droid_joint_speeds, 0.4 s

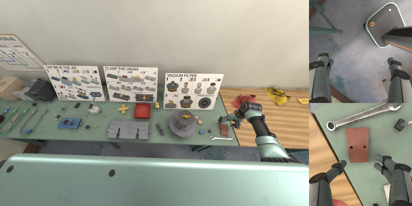R joints 5 41 74 41 -83 -85, 422 -526 903, 0 0 -100, 27 96 0, 66, tips 0 -43 145, 12 41 146, -12 41 146. L joints -58 32 123 19 -62 69, 108 330 862, 0 0 -100, -64 -77 0, 126, tips 0 75 145, 12 -74 147, -12 -74 147. Torso joints 890. Base. Camera 120 2 1638, 54 2 -84, 3 -100 0

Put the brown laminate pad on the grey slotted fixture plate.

[-0.10, 0.07, 0.07, 0.10, 0.03, 0.05, 0.48, 0.000, 0.000, 0.000, 0.000, 0.000, 0.000, 0.000, 0.000, 0.000, 0.00, 0.00, 0.00, 0.00, 0.00, 0.00, 0.00, 0.000, 0.000, 0.000, 0.000, 0.000, 0.000, 0.000, 0.000, 0.000, 0.000, 0.000, 0.000, 0.000]
